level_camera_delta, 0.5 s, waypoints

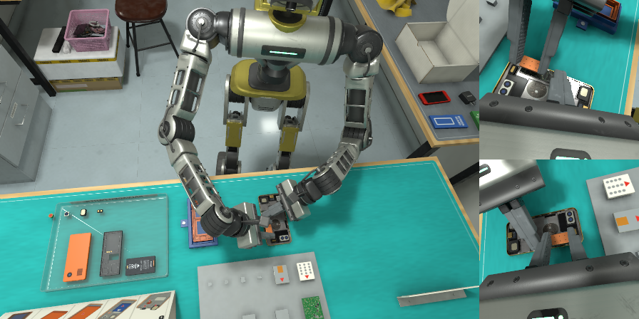R 128 800 213, 70 71 10, 15 -1 -99, 29. L 129 816 261, -68 69 -23, -32 0 95, 0. Base. Camera 840, 5 88 48, 100 -6 0

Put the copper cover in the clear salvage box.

R489488499500500500472 L501509501501500498501 B500500500
